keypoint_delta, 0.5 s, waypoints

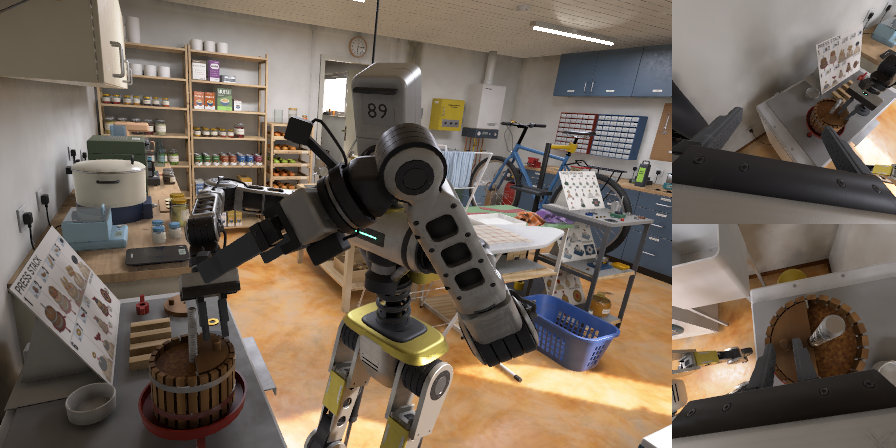R -207 442 703, 25 83 -49, -88 -1 -47, 25. L -90 171 422, -79 59 17, 33 18 93, 110. Base. Camera 601, 2 28 96, 100 -7 0

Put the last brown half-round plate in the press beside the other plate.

R448502595495498492493498497 L500500500 B500500500
